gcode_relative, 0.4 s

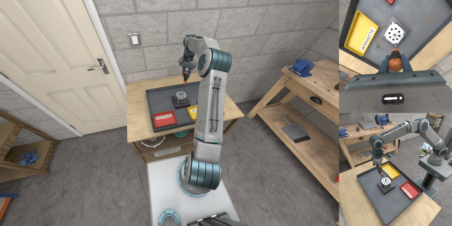R 689 -139 261, 0 0 -100, 71 70 0, 31. Base. Camera -5 135 756, 60 -13 -79, -21 -98 0

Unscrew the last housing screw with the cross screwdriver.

G91 G1 X0.3 Y-1.7 Z0.1 A-0.2 B-0.5 C50.8 S0.1
